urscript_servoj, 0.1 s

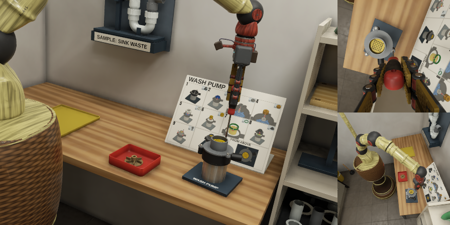R joints 46 37 20 59 0 64 28, 547 -530 297, 0 1 -100, 96 27 0, 30. Torso joints 309. Base. Camera -635 -738 666, 88 32 -36, 38 -92 11
servoj([0.8007, 0.6541, 0.3444, 1.0298, 0.0035, 1.1140, 0.4945])
rq_move(196)
set_torso([0.309])
set_base([0.000, 0.000, 0.0000])

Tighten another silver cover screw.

servoj([0.8018, 0.6542, 0.3463, 1.0320, -0.0022, 1.1093, 1.0284])
rq_move(214)
